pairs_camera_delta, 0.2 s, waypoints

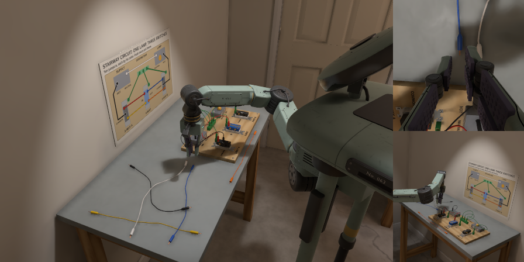R -13 81 1249, 2 85 52, -94 -15 29, 17. Base. Camera 823, -2 -84 -54

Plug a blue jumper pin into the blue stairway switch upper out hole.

position x=-2 y=+6 z=+2 rotation rx=+0.9 ry=-1.9 rz=-1.0
